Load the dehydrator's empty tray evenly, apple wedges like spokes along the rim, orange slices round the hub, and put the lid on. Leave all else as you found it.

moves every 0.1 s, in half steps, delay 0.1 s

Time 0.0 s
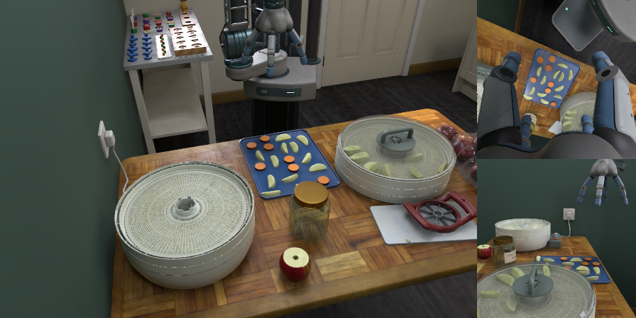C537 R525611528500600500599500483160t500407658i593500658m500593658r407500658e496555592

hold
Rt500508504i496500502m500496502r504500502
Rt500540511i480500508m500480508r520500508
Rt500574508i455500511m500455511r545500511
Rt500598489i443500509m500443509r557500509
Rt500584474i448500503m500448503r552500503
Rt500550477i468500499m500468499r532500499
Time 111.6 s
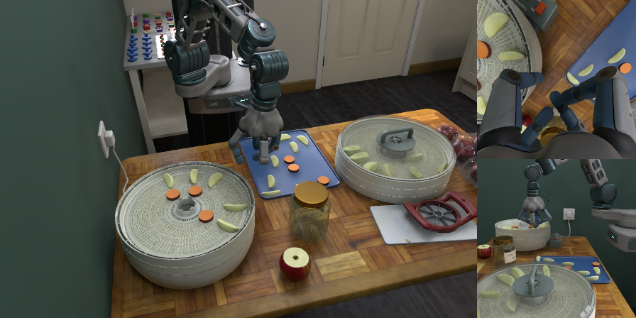C537 R510649452488599500599512510022t500455658i521500625m500496647r479500625e480552503

R527522571506540501500
R527524571506540501500
R529526570506538501500
R526526570506538501500
R525526572507540503500
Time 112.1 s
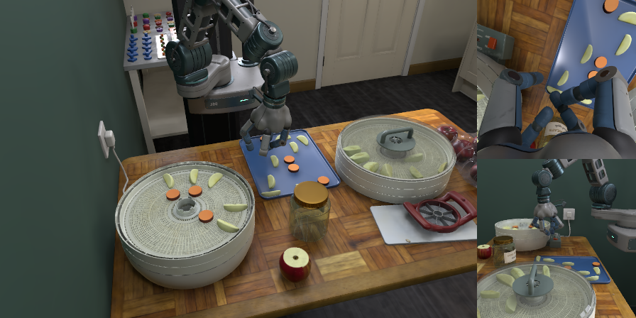C537 R517655470488599509596513475022t500455658i521500625m500496647r479500625e483550507

R525528572505540504500
R527528571506540505500
R527528571506540505500e518508505
R527530571506538505500
R524532571506538505500
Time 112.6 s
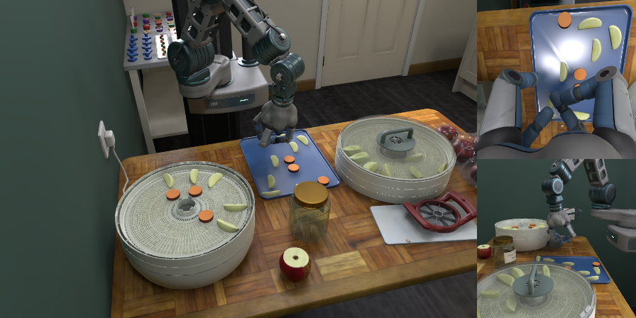C537 R524663490489598517580519443022t500455658i521500625m500496647r479500625e487550509

R527532571506538505500
R527532571506540508500
R527532571506540508500
R526534570506538508500
R523534566506536508500
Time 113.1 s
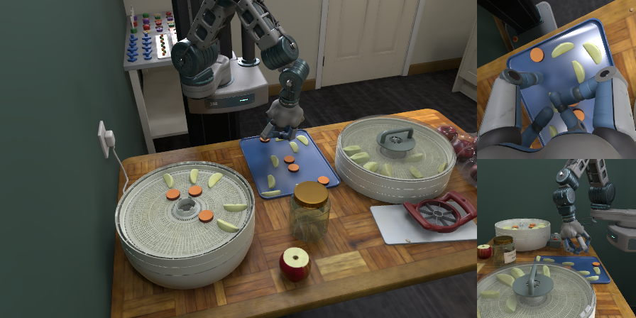C537 R530671509489596526554527421022t500455658i521500625m500496647r479500625e496552511

R523532562506532508500
R519528552505528507500
R515524540505522507500
R509516528503514505500
R506510515501508502500
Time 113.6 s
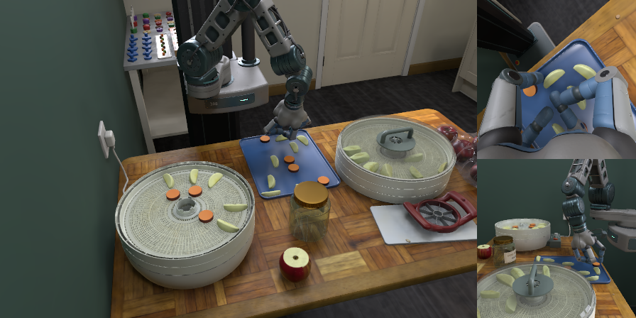C537 R535679523489594532531534411022t500455658i521500625m500496647r479500625e507556512

R503506508500504500500
R501502502
hold
hold
hold
R497510499
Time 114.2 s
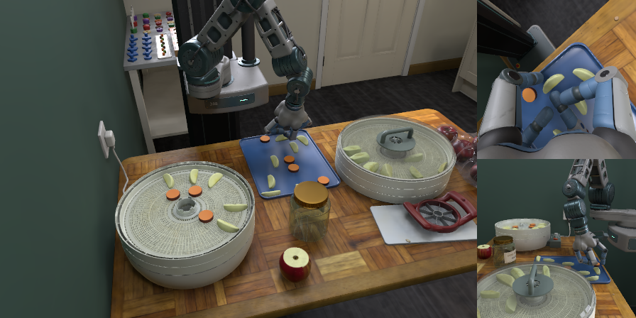C537 R536680524490594533528534410022t500455658i521500625m500496647r479500625e508557512

R497520499
R498528501
R500530500
R500526500
R500516500
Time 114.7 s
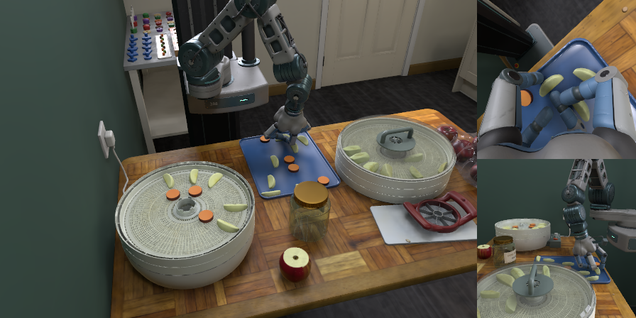C537 R536686524490594533528534410022t500455658i521500625m500496647r479500625e512560511

R500506500
hold
R500500500
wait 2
Rt500503501
hold
Rt500503501
Rt500503501
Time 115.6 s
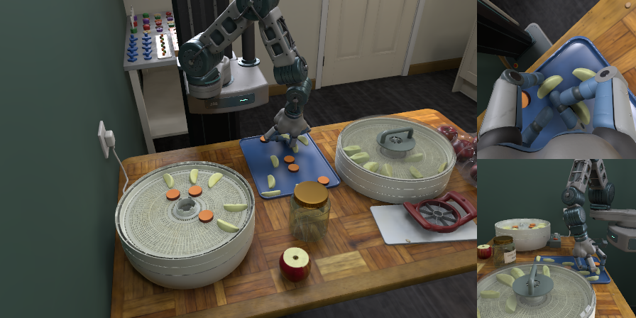C537 R536687524490594533528534410020t500457659i521500625m500496647r479500625e513561510

Rt500503501
Rt500503501
Rt500503501
Rt500503501
Rt500504500
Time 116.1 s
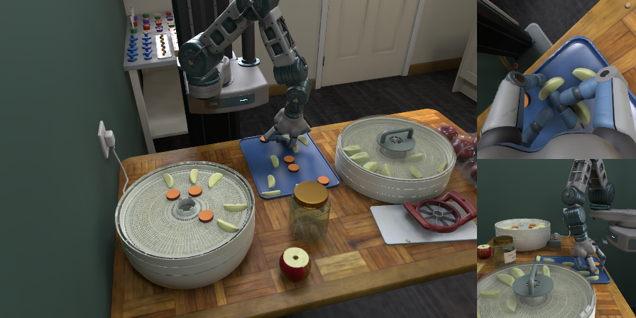C537 R536687524490594533528534410016t500461660i521500625m500496647r479500625e513561510

Rt500505500
Rt500505500
Rt500505500
Rm500499500
R502500499
R502496499
R500490500m500499499
R498482501
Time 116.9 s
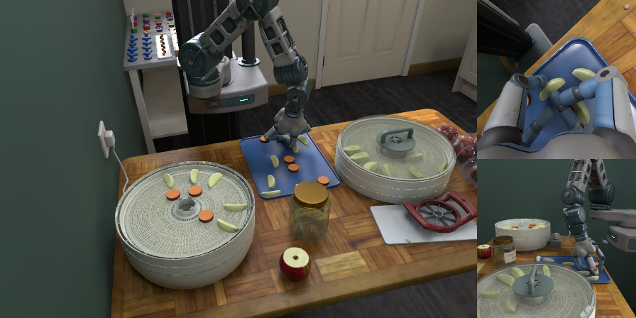C537 R536687524490594533528534410013t500465661i521500625m500497647r479500625e513561510

R498472501
R500464500m500497497
R500462500m500496497
R499466498
R499476498
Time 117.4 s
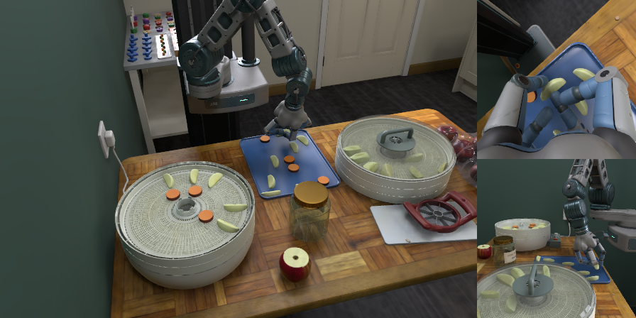C537 R536679524490594532528534410012t500465661i521500625m500497647r479500625e508556512

hold
hold
hold
R496492498500502500500
R490484492
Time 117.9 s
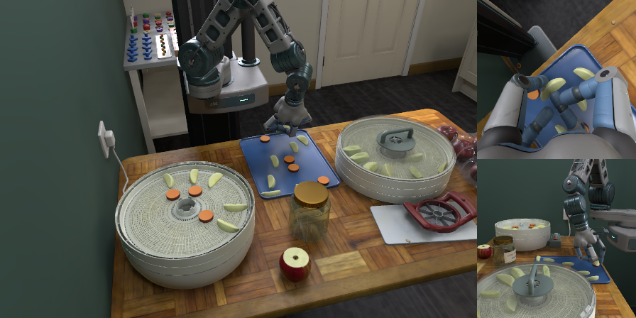C537 R536676524490594533528534410012t500465661i521500625m500497647r479500625e506554513

R477474477498506501500
R461468461497510502500
R442462447496514501500
R430460436494516502500
R425462430494516502500
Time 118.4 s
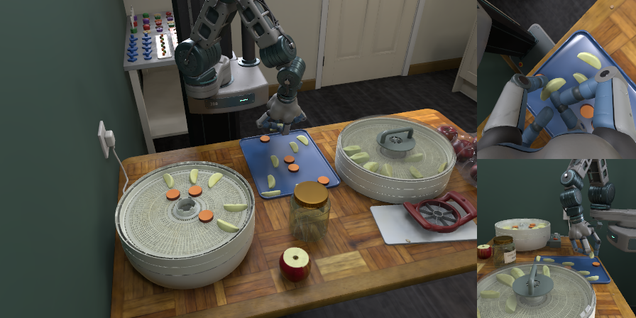C537 R528669517492595531522532408012t500465661i521500625m500497647r479500625e495549513

R423464427495518503500
R422466428495518503500
R420468426495518503500
R422470425494518502500
R422472425494518502500
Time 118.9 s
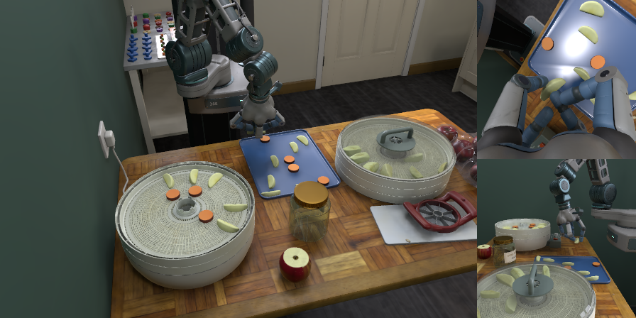C537 R508660498495596528506528404012t500465661i521500625m500497647r479500625e475545513

R420474426494520502500
R420474426494520502500e450504498
R419476424494518502500e454506493
R419478424494518502500e460506488
R421480423494520502500e466508482
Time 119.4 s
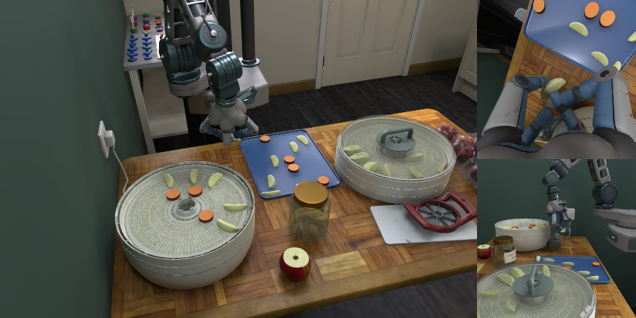C537 R487653478499597523489523403012t500465661i521500625m500497647r479500625e461545512

R422482425495520503500
R419482424496520501500
R419484424496520501500
R419488424494518502500
R419492424494518502500
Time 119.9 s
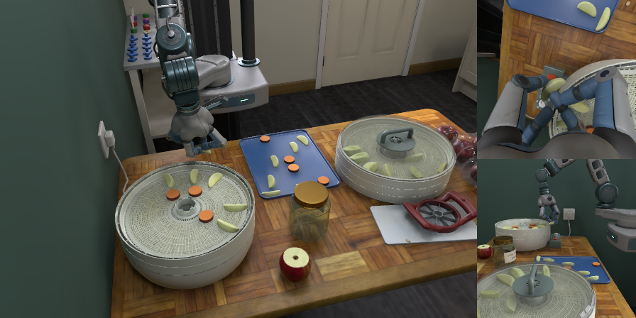C537 R466648457503598519472519406012t500465661i521500625m500497647r479500625e453548506

R419496424494520499500
R419500424494520499500
R425508430496518501500
R434514436496516501500
R447522447496514501500
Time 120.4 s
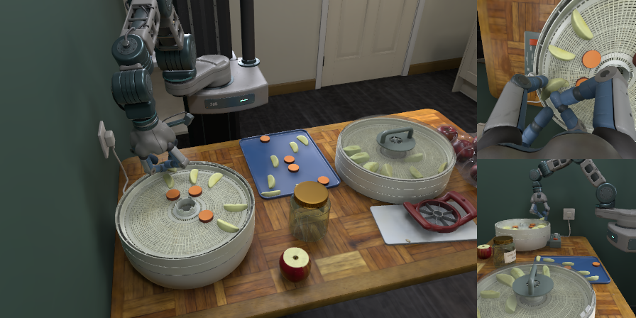C537 R445647438506599515456516412012t500465661i521500625m500497647r479500625e444556494

R457528459497510499500
R472532470497506499500
R485532481498504501500
R494524492498502501500
R498516497
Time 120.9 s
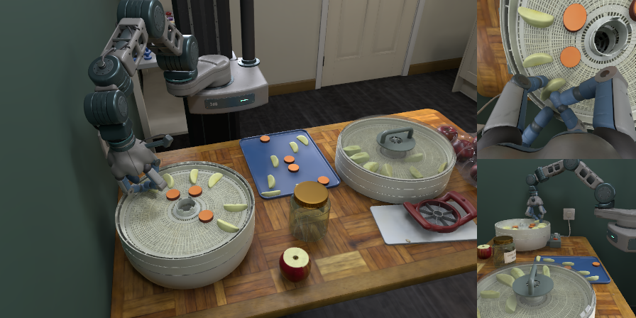C537 R435655428508599513449515415012t500465661i521500625m500497647r479500625e440564486

hold
Rm500499499
Rm500498499
hold
Rm500496498
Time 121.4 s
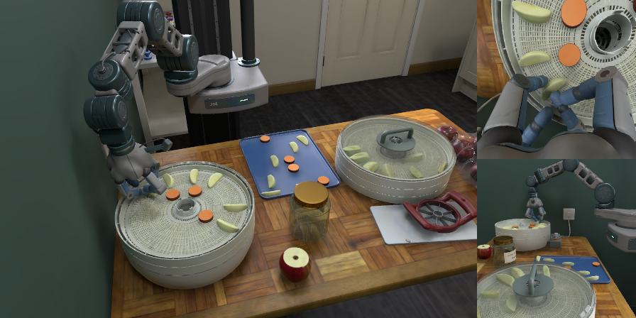C537 R435656427508599513449515416013t500465661i521500625m500497647r479500625e439565485

Rm500496497
hold
Rt500497499m500496497
Rm500496497
Rt500497499m500496497
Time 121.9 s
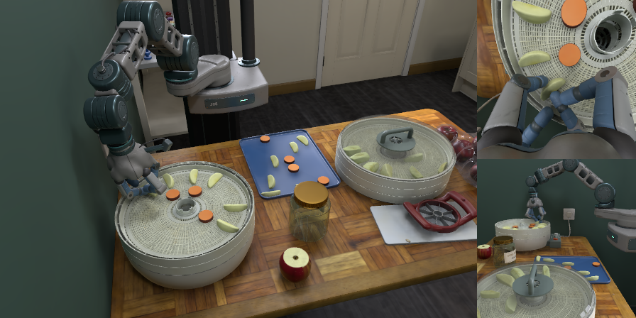C537 R435656427508599513449515416013t500465661i521500625m500497647r479500625e439565485

Rt500497499
Rt500497499m500499499
Rt500496499m500501500
Rt500494500m500502501
Rt500495500
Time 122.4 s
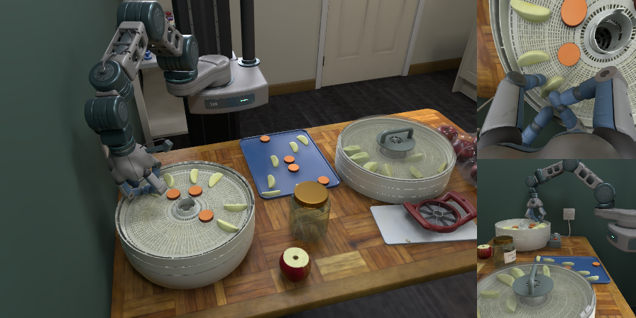C537 R435657427507599513449515415015t500460659i521500625m500494645r479500625e439565485

Rt500496499m500501501
hold
hold
R501490502t500500499
R506480505500502500500
R518466516499506498500
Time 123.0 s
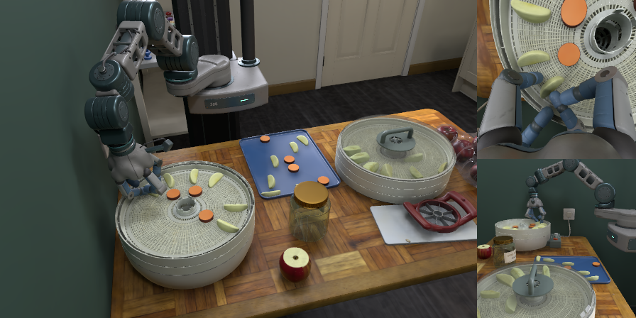C537 R435656427507599512449514415023t500454658i521500625m500496646r479500625e440565485

R535458530499508498500e506464534
R556460547501512497500
R573472561502516496500
R585484571502520496500
R587494574502520496500
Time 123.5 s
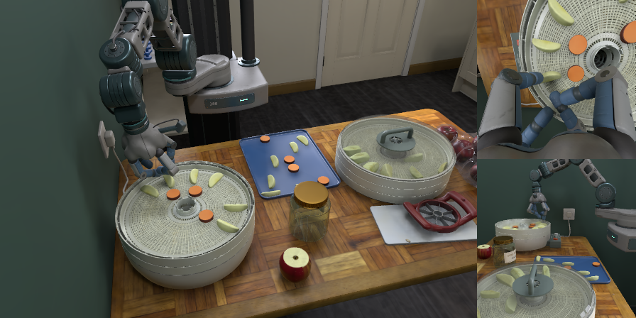C537 R446647437510599511441515420022t500454657i521500625m500496646r479500625e443555495

R587502574503520493500
R587508574503520493500
R586510572504520495500
R587512574504518495500
R586518572504518495500
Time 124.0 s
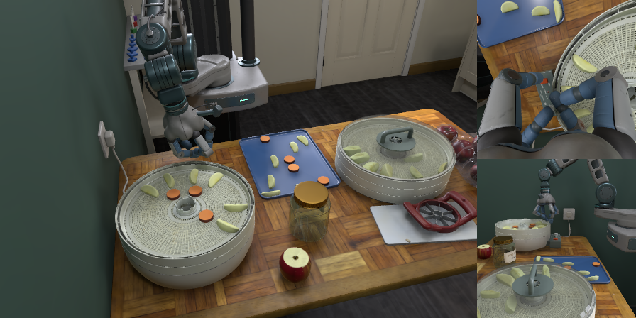C537 R469648456516598510428518433022t500454657i521500625m500496646r479500625e451545509

R586520572503518493500
R585522571503520493500e519490531
R585524571504520495500e520494525
R583526572504518495500
R585528571504518495500
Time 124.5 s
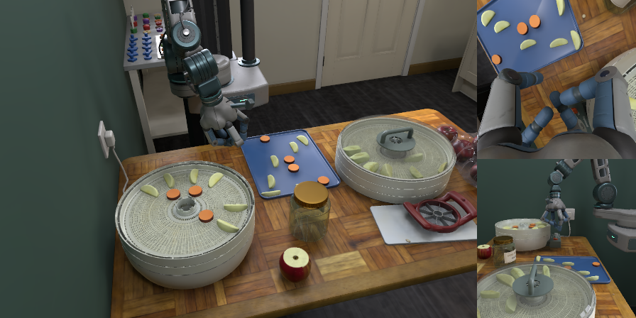C537 R491653475522597509418523447022t500454657i521500625m500496646r479500625e457542518

R583528569504518495500e523500506
R582530567504518495500e521504498
R579534570504518495500e528508495
R582538570503518493500e539512493
R581542568503518493500e549516493
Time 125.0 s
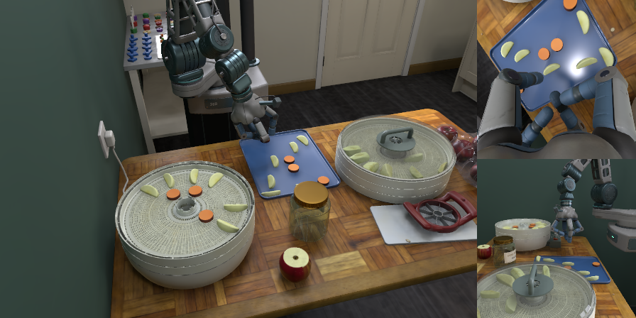C537 R513661493527596508412528462022t500454657i521500625m500496646r479500625e465542519

R578542565505518494500e557522495
R573546561505516494500e558528499
R565548553504514495500e560532500
R548546542502510496500e560528503
R535542527502506496500e553524496
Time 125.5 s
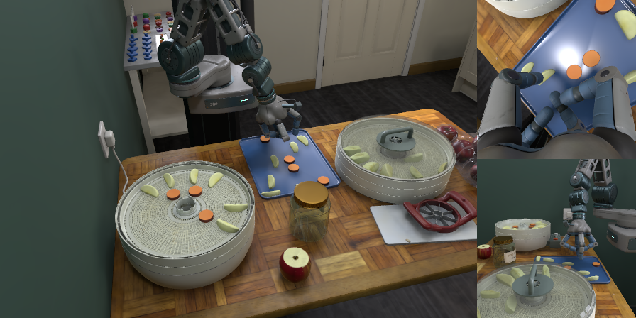C537 R533673510532595507408532477022t500454657i521500625m500496646r479500625e480548519

R520532515501504497500e537518497
R507520507e521512498
R501510502
hold
hold
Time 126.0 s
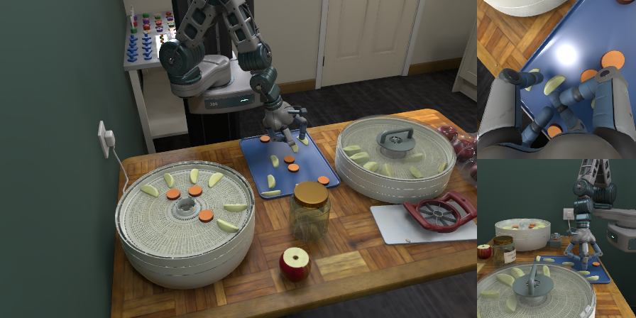C537 R538680514533594507408534480022t500454657i521500625m500496646r479500625e489553518

R500500500
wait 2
R498508501
R497518502500502500500
R498528501
R500530500
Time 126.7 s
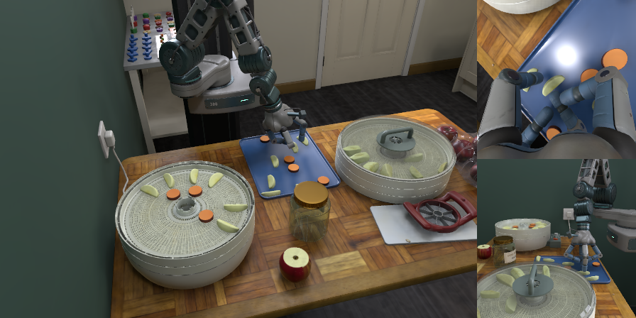C537 R537683514533594507408534481022t500454657i521500625m500496646r479500625e490554517

R500524500
R500514500
R500506500
hold
hold
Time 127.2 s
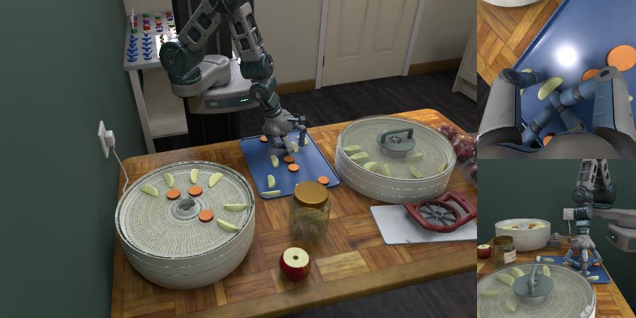C537 R537687514533594507408534481022t500454657i521500625m500496646r479500625e494558516

hold
Rt500503501
hold
Rt500503501
Rt500503501
Rt500503501
Rt500503501
Rt500503501
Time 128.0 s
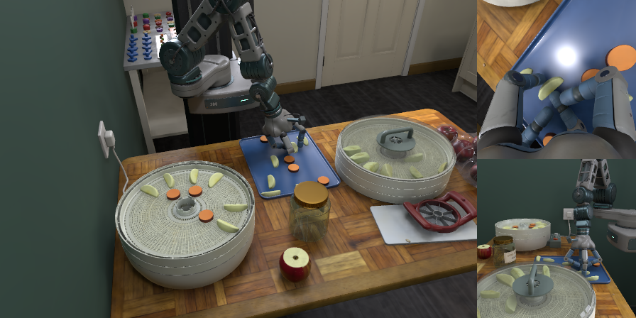C537 R537687514533594507408534481017t500459659i521500625m500496646r479500625e494558516

Rt500503501
Rt500503501
Rt500503501
Rt500503501
Rt500503501
Rt500505500m500501501
hold
R498502501
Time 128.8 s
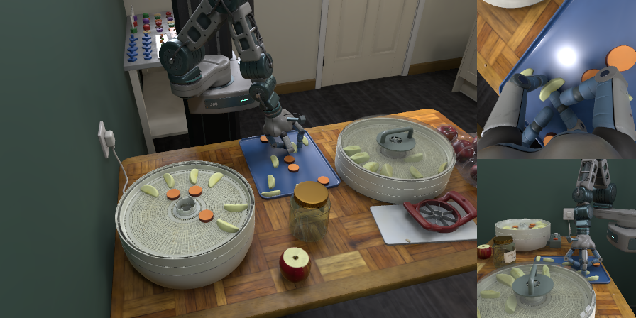C537 R538687514534594507408535481013t500463662i521500625m500496647r479500625e494558516

R498498501
R498490501m500500499
R500482500m500499499
R500472500m500497498
R500464500t500503500m500496497
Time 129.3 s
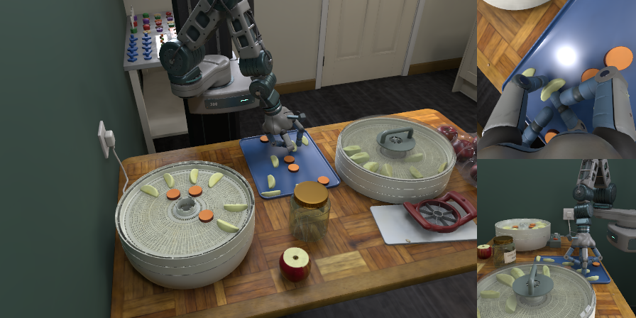C537 R538684515534594506408534481013t500466662i521500625m500498647r479500625e492556517

R500462500
R500468500t500504500m500496497
R500478500
R500488500
hold
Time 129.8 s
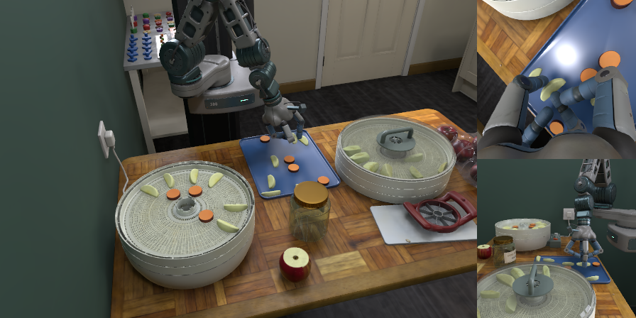C537 R537677515534594506408534481012t500466663i521500625m500497647r479500625e486551519

hold
hold
R497492495
R490482490501504502500
R474470476502512503500
R459464465505520507500
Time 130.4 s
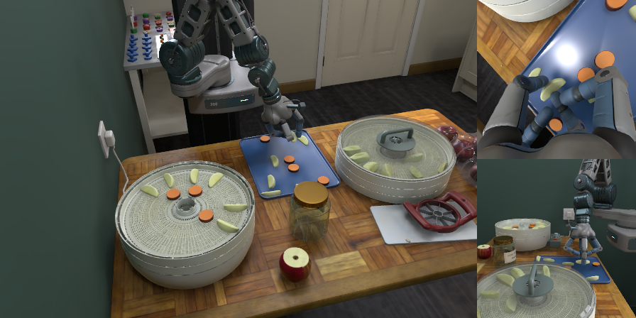C537 R536674513533594506407533483012t500466663i521500625m500497647r479500625e484549520

R443458449506528508500
R434454439505534511500
R428454433503536512500
R425458433503538512500
R425462433502538511500
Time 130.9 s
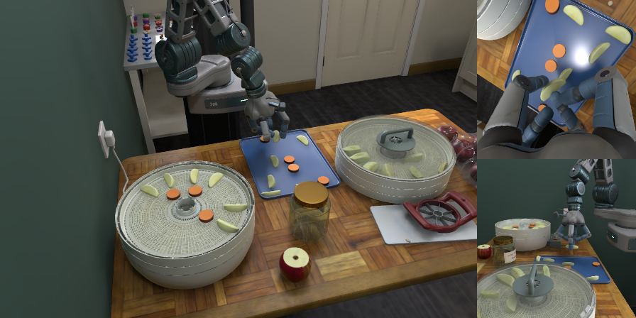C537 R520663498526596502404526511012t500466663i521500625m500497647r479500625e467544522

R425464433502538511500
R427466431501538509500
R427468431501538509500
R427470431501536509500
R425470433501538509500
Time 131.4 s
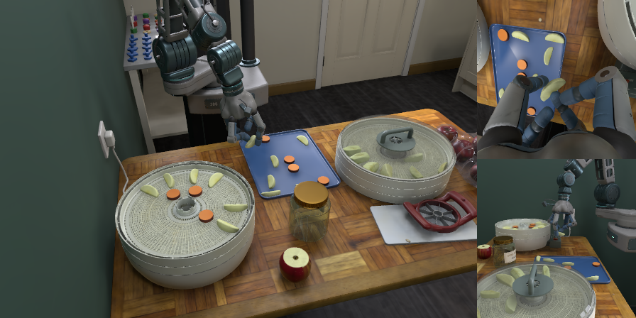C537 R500653480518598496412518543012t500466663i521500625m500497647r479500625e456542525

R426472434498538508500
R426474434498538508500
R428476433497538507500e482506491
R427478431496538508500
R425480433495538506500
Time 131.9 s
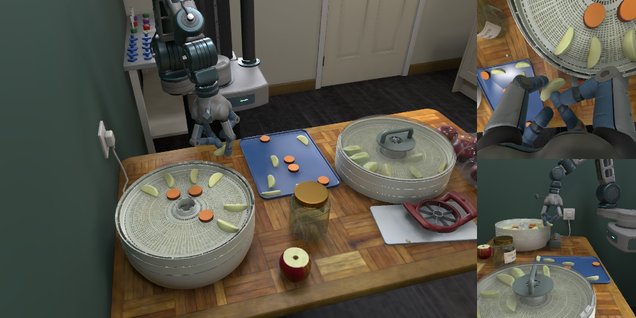C537 R480646462509599490431513571012t500466663i521500625m500497647r479500625e450542524

R428482433495538506500
R428486433495538506500
R425488433493538505500
R427492431493538505500
R427496431493538505500
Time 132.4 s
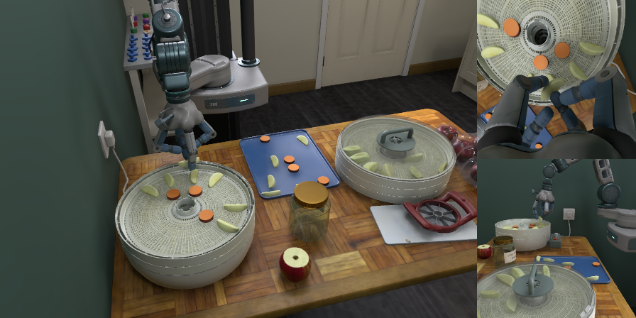C537 R460642444501599484458515590012t500466663i521500625m500497647r479500625e448544518

R428502433492536503500
R427508436491536504500
R432518440491534504500
R440528444489532502500
R451538453491526501500e506514452
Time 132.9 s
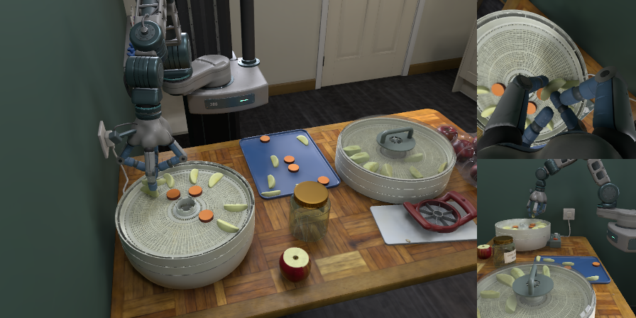C537 R442645427492598480489520597012t500466663i521500625m500497647r479500625e446549507

R462546465494518502500e518510452
R481546479497510502500e519510460
R490542490497506502500e512510472
R495530496e508508483
R499520498e503504491
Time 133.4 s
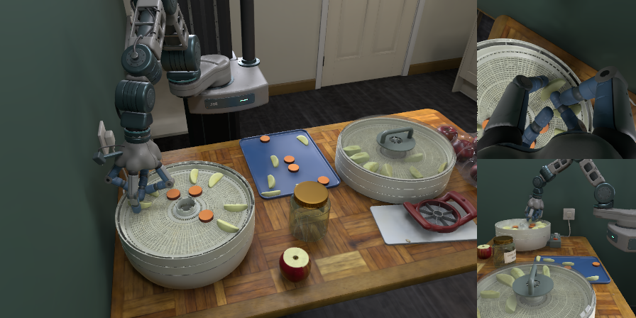C537 R434655420489597477502523597012t500466663i521500625m500497647r479500625e448553496

R500510500e502502496
Rm500498499
R501506502502500499500m500497499
Rt500503499m500497498
Rm500496497
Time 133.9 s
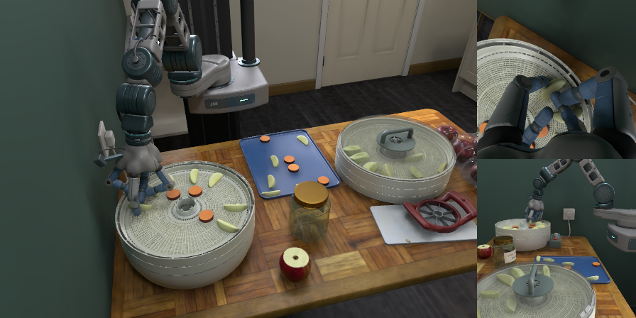C537 R434657420489596476502525597012t500466662i521500625m500498648r479500625e449553495

Rm500495497
Rt500497499m500495496
hold
Rt500497499m500496497
Rt500497499
Rt500497499
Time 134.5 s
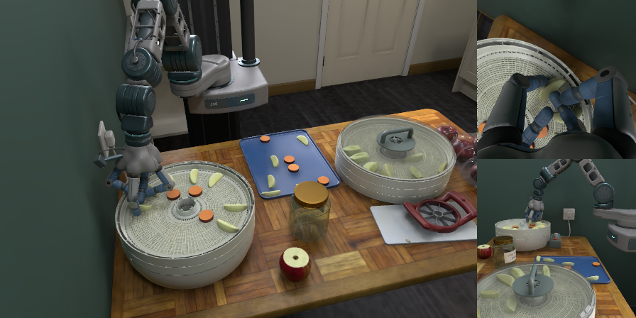C537 R434657420489596476502524597013t500463661i521500625m500495646r479500625e449553495

Rt500497499m500500499
Rt500495500m500502501
Rt500493501
Rt500495500
Rt500497499
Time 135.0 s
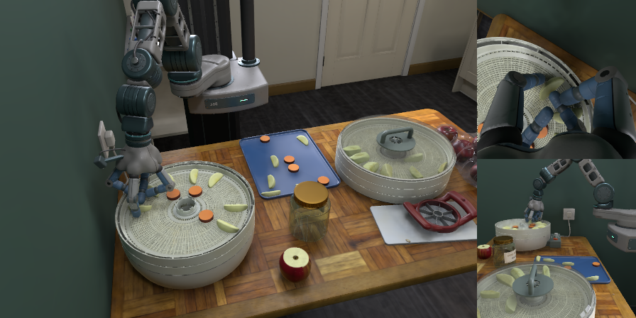C537 R434657420489597477502524597019t500457661i521500625m500495646r479500625e449553494

Rt500497499
Rt500497499
Rt500499499
R500498500
R500490500t500502499
R504478502t500502499
